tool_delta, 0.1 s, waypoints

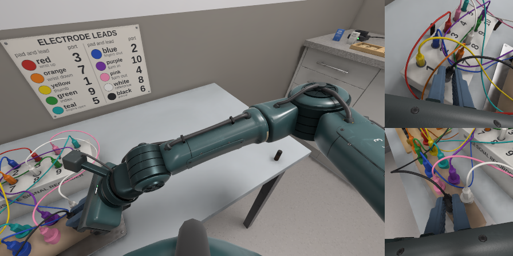R -234 364 140, -78 62 -12, -16 -1 99, 13. L -506 365 203, 50 64 59, 76 0 -64, 13. Base. Head 0 42. Camera 484, 0 67 74, 100 0 0

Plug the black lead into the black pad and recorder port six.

R496500504501499500487 L497500503499499500488 B500500500 E498501
